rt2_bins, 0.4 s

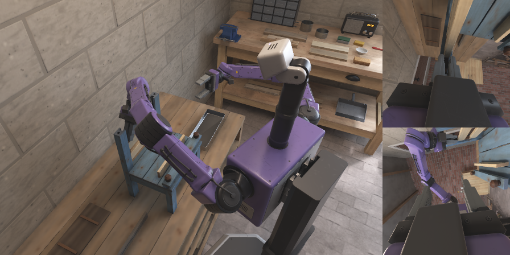R 527 -124 410, -9 100 0, 0 0 -100, 66. L 559 261 351, -19 51 -84, -94 -34 0, 11. Base. Camera -212 657 1196, 51 -51 -69, -70 -71 0

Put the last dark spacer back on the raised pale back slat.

0 128 128 128 128 128 128 75 128 128 128 129 128 128 179 128 128 128
